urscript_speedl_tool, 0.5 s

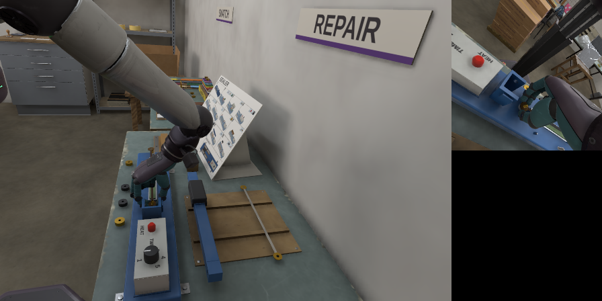R -147 438 544, 3 100 6, -97 4 -25, 16, tips 15 31 124, 24 62 125, 7 62 125, -10 40 64, -22 40 58. Base. Camera 511, 4 45 89, 100 -8 0

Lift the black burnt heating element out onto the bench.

speedl(in_tool([-0.002, -0.001, -0.029, 0.01, 0.10, 0.00]), a=5)
rq_move(254)
set_thumb([0.000, 0.000, 0.000])
set_index([0.000, 0.000, 0.000])
set_middle([0.000, 0.000, 0.000])
set_ring([0.000, 0.000, 0.000])
set_little([0.000, 0.000, -0.002])
set_base([0.000, 0.000, 0.000])
